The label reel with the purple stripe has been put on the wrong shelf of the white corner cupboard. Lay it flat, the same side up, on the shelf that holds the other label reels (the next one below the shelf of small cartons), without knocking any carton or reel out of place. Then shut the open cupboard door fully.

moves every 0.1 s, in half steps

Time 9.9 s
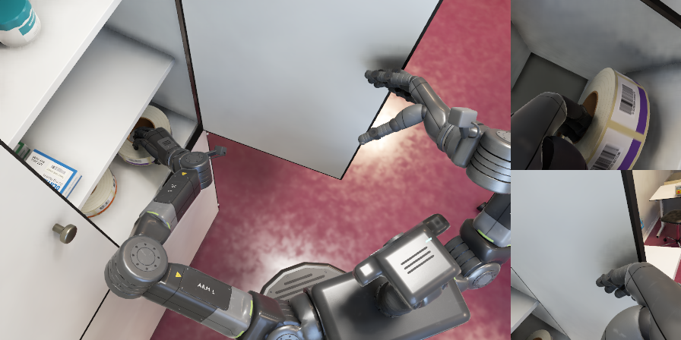C570 R555680346420558516518499598096t515488623i521606624m504606625r487607622l472604602e646700340 L441806380449586508545535418040t515485624i520432625m504430625r488419621l473433610e454734290

L467534519
L489528510
L501514503
hold
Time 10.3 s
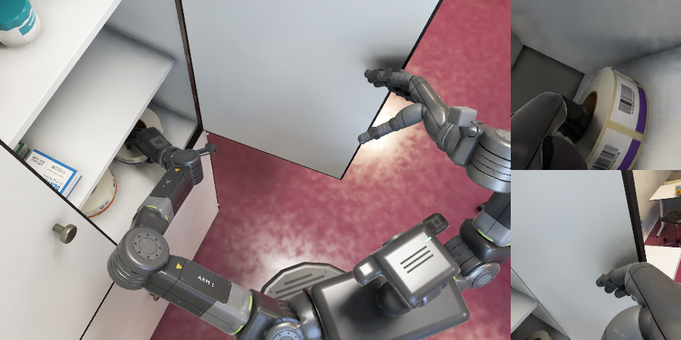C570 R555680347420558516518499598096t515488623i521606624m504606625r487607622l472604602e646700340 L436813383449585507546534418040t515485624i520432625m504430625r488419621l473433610e454738294

hold
L504496498
L503496499502500501500
L503498499
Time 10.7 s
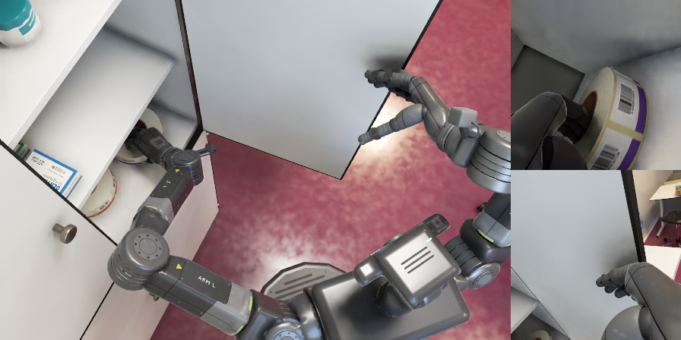C570 R555680347420558516518499598096t515488623i521606624m504606625r487607622l472604602e646700340 L436813383449586507547535419040t515485624i520432625m504430625r488419621l473433610e454738294

L503500499
L504502498
L504494498
hold
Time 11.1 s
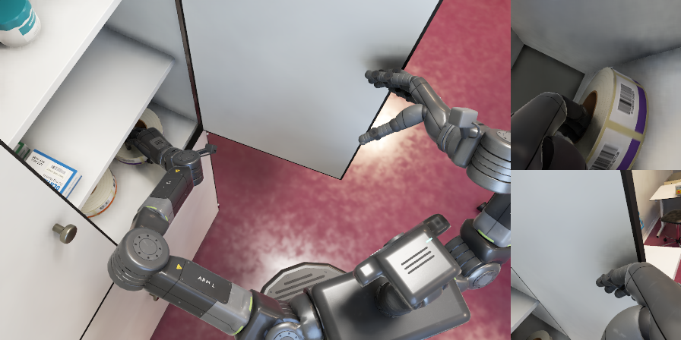C570 R555680346420558516518499598096t515488623i521606624m504606625r487607622l472604602e646700340 L436813383449586507547534419040t515485624i520431625m504430626r488419621l473433610e454738294

L503494499
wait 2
Li501514497
R507498497 L503496499t501472494i501511498m500509497r500504500
R519504493499496502500 Lt500489499i500504499m500504499r500501500
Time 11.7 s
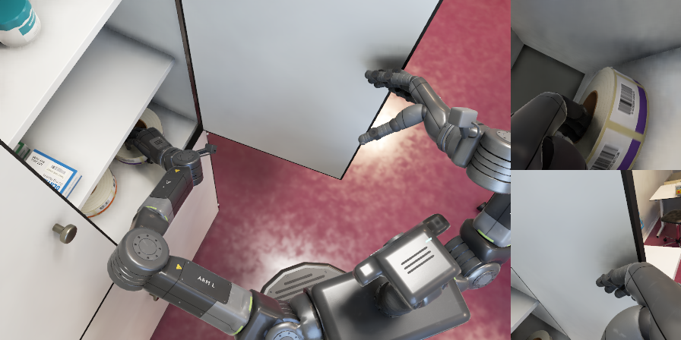C570 R555680346420558516518499598096t515488623i521606624m504606625r487607622l472604602e646700340 L436813383449586507547535419040t515485624i520431625m504429626r488419621l473433610e454738294

R536512487501494503500 L503498499499500502500t500501500i499500500m500499500r500499500
R558520482500488504500 Li499499500l500498500
R576526477501486506500 Lt500501500i500498500m500498500r500498500l500497500
R585530473500482507500 Lt500501500i500497500m500498500r500497500l500496500
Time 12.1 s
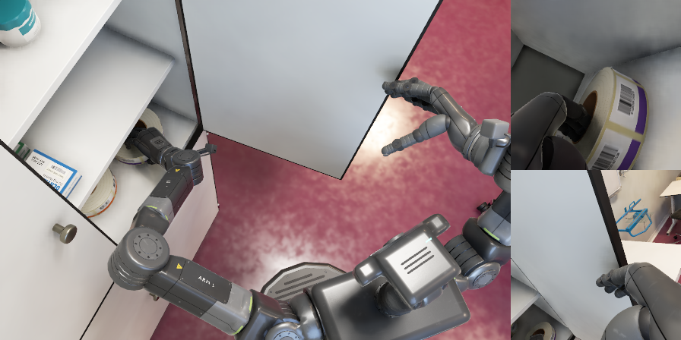C570 R566684343417555510511499599096t515488623i521606624m504606625r487607622l472604602e656705343 L436813383448585507546534418045t515488624i519429625m504427626r488417621l472431610e454738294

R590534474500480507500 L503494499t500503500i500494500m500494500r500494500l500494500
R592538482500478507500 L503476499t500506500i501487500m500489500r500490500l500484500
R589544497500476507500 L503454499t500504500l500484500
R578548526500474507500 L509430496501502498500t500501500r500497500l500489499
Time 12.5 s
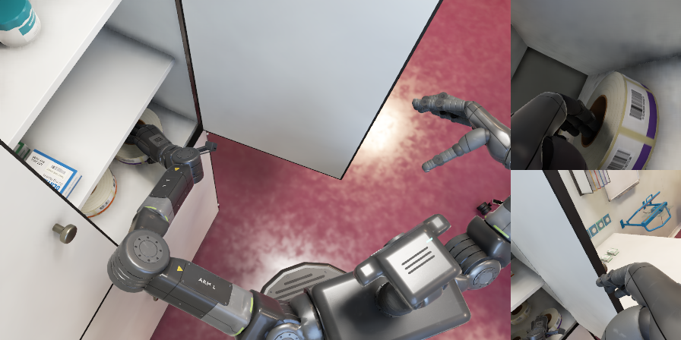C570 R583692340414551497496498600096t515488623i521606624m504606625r487607622l472604602e673719347 L436808383448585507546535418061t515493624i520417625m504417626r488407622l472414610e454736293

R561548553499472509500e578610519 L517422492500506500500i501498500r500502500
R539546577499474509500e564606515 L545438477502518501500t500498500r500504500
R521542587500476507500e547592511 L573466459502530501500r500504500
R508540592501478506500 L595490444502538501500r500504500
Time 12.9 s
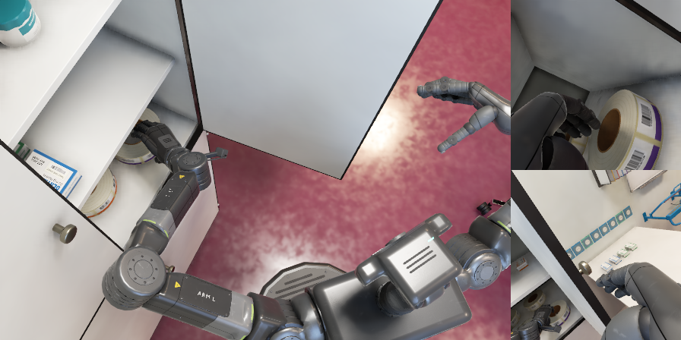C570 R590701354413546482478498598096t515488623i521606624m504606625r487607622l472604602e685739350 L446797378449585515534536413060t515491624i521416625m504416626r488411622l472413609e453732283

R502536594500480507500 L598504439500540500500r500504500
R501538595500480507500 L595522435500542500500
R501538595500480507500 L585538433501542498500
R495538594500480507500 L564562432501540498500
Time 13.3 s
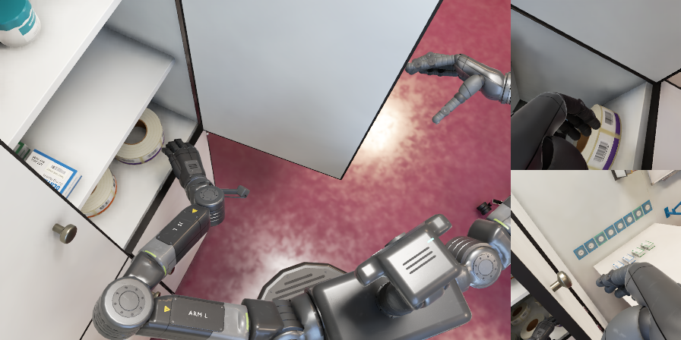C570 R590708372414542470465497594096t515488623i521606624m504606625r487607622l472604602e688751352 L464802366455585529510537407060t515491624i521416625m504416626r488415622l472413609e449736270

R484540589500478507500 L547582430503538499500
R467544578501476510500e480530528 L527600432500534500500
R451546566501476510500 L510606435500530500500
R440544550501476510500 L500606441500526500500
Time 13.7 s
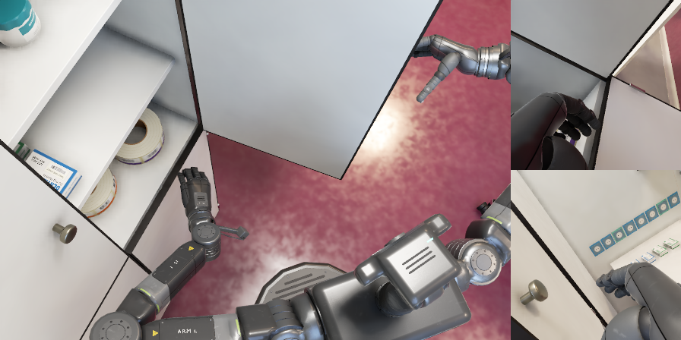C570 R584717386418537456451494587096t515488623i521606624m504606625r487607622l472604602e685757358 L469820354462584539489537408060t515491624i521416625m504416626r488415622l472413609e443754255

R432542537499476509500 L498608440501526498500
R427540522500478507500 L497608441501524498500
R426536512500480507500 L497608441501524498500e529600405
R425534507502480508500 L497608441502524501500e538592413
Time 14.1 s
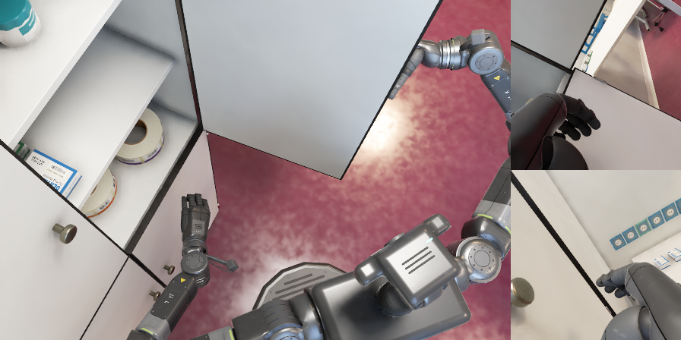C570 R570724390424533444439491578096t515488623i521606624m504606625r487607622l472604602e675762366 L469841343469584545474538411060t515491624i521416625m504416626r488415622l472413609e445775237

R425534507500482507500 L497606441502526501500e548588417
R427534506500482507500 L499604442500524500500
R432530507500484507500 L498596447501524498500
R445526505498486506500 L501578458501518498500
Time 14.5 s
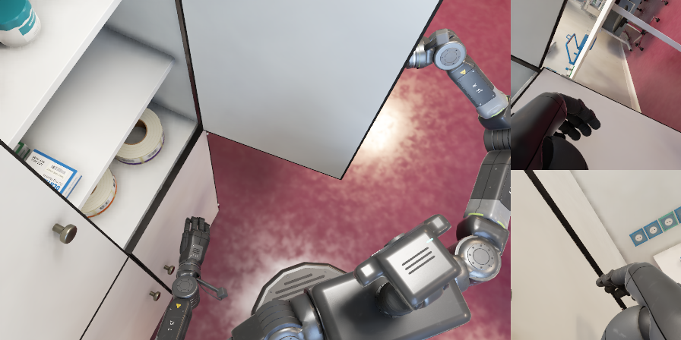C570 R556731390430530435430487570096t515488623i521606624m504606625r487607622l472604602e664767373 L469861332477583550460539417060t515491624i521416625m504416626r488415622l472413609e456792222

R459520505500490504500 L500556469500514500500
R480508502501494503500 L501528484
hold
R502498501
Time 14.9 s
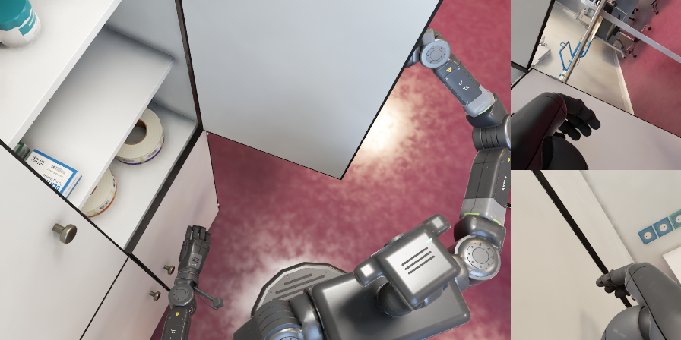C570 R552732390432528433428486568096t515488623i521606624m504606625r487607622l472604602e658769375 L469867329479583551456539419060t515491624i521416625m504416626r488415622l472413609e462799217

hold
L502498501
hold
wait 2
R504498500
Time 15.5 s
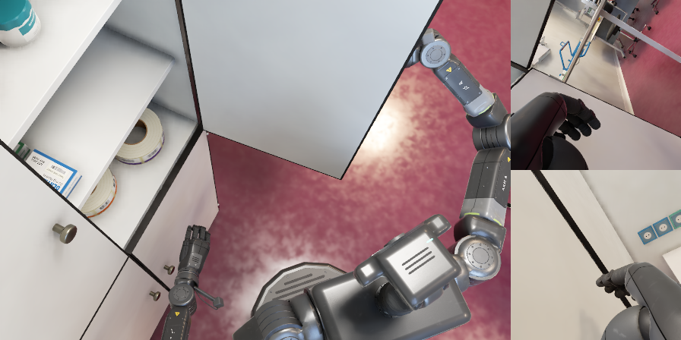C570 R552732391432529433428486568096t515488623i521606624m504606625r487607622l472604602e658769375 L469867329479583551456538419060t515491624i521416625m504416626r488415622l472413609e462799217

hold
hold
hold
R492500483
R484502462
